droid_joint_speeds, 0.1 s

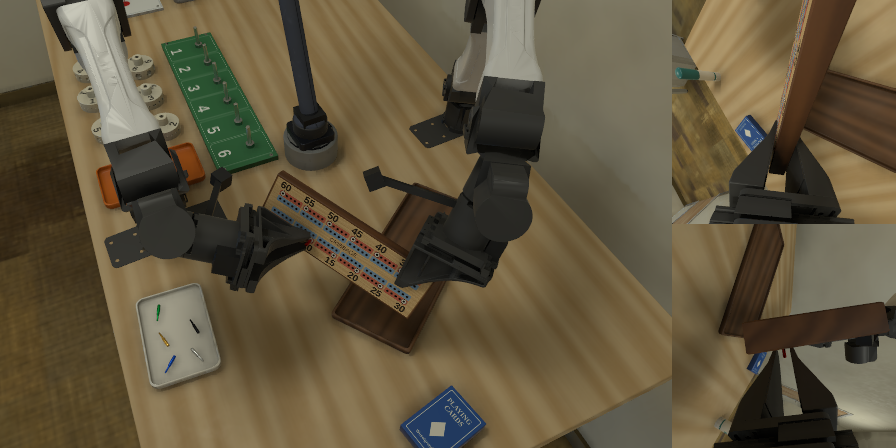R joints -2 -30 148 14 31 32, 282 -152 150, 43 84 -35, -16 45 88, 16. L joints 36 27 77 54 74 77, 386 -50 130, 14 -44 -89, -57 69 -44, 18. Camera 710 -328 762, -55 30 -78, 47 88 1

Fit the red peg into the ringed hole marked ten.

[-0.43, 0.38, -0.44, 0.66, -0.31, -0.66, 0.78, 0.00, 0.00, 0.00, -0.02, 0.00, 0.01, 0.90]
